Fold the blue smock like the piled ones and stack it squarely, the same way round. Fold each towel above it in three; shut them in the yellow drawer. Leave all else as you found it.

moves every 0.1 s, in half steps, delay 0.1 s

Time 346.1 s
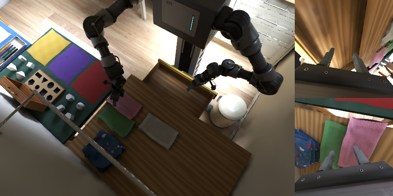C568 R429765352474593474514530594058e420670416 L552782377449584483426446460058e645721354

R530502484508486515500 L481492439492518487500e448424399
R531500482508486515500 L481490439492518487500e437430409
R528502483510484515500 L484494436492518487500e437444428
R535500480510482517500 L482494435489522489500e444454445
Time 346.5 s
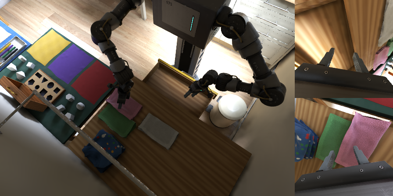C568 R435765349466591477500524597058e430670408 L548780363454587482417451474058e635707335

R539502479510480519500 L480494435487524490500e455462460
R539506477504476513500 L478492437487524490500e462470469
R539512477501474506500 L474492436487526492500e469472476
R535514480500474502500 L474490436485526492500
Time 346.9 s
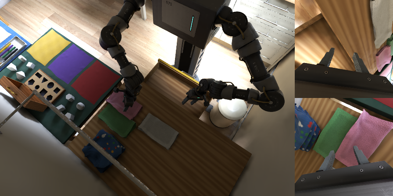C568 R443766344460589477484518597058e441671401 L543778350457588481411455492058e627699326

R535516480500472500500 L472490436485524492500
R537514478500472500500 L474490436485524492500
R539514477498472502500 L474490434485526494500
R539514479498472502500 L474490434485526494500
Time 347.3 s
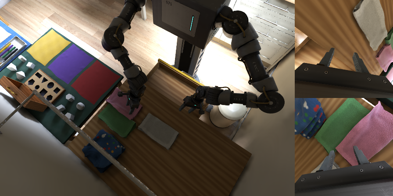C568 R450769340464588470465517592058e444672399 L538776336459589479409460512058e622695322

R537514480500472500500e500520502 L472492432485524494500
R535514478500472500500 L469496428485522494500
R535516478498474500500 L468502419485520492500
R537514478498472502500e508520499 L466506415485520492500
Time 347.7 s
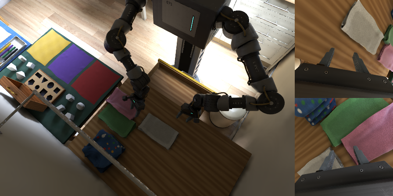C568 R457772336469588464450517585058e446676399 L533775324458588478411466530058e619692320

R539514479500472502500e506522501 L468508415487520494500
R537514478500472500500e508518499 L466508415487520494500
R539514479498472500500e510514497 L466508417485520494500
R537512478498472500500e508520499 L464506415485522494500
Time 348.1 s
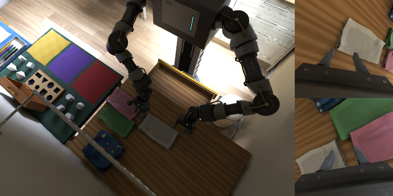C568 R465775331477587458433517572058e447679399 L526777305459588475416475547058e612692318

R534514482498476500500e504522502 L471506424487520494500
R522508489500484500500e502518502 L480502451490512497500
Re500508502
L500500500
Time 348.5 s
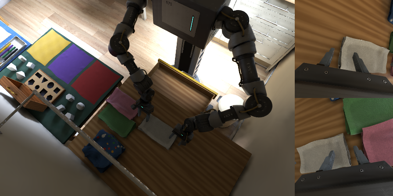C568 R472778327484587454422517560058e449683399 L520778290459587472422482560058e605691316

hold
hold
hold
hold
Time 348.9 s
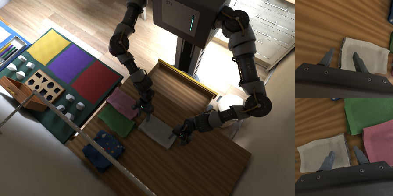C568 R472778327484587454421517559058e449683399 L520778290459587472422483560058e605691316

R498502500
hold
hold
hold
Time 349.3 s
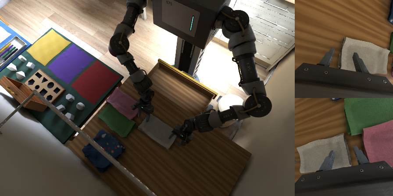C568 R472778327484587454421517559058e449683399 L520778290459587472422483560058e605691316

R502520498 L498520504
R502540498 L495540505
R504552499 L493552507
R504546497e513546508 L492546503
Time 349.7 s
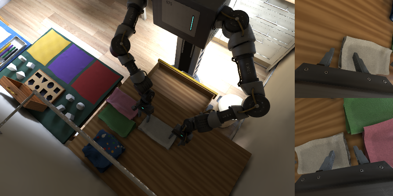C568 R472782327484587454422517560058e450686399 L519782291459587472422483560058e604694316

R504530499e507534507 L496530503
Re499516506 L500510502
R500502500498500500500 L500500502
hold
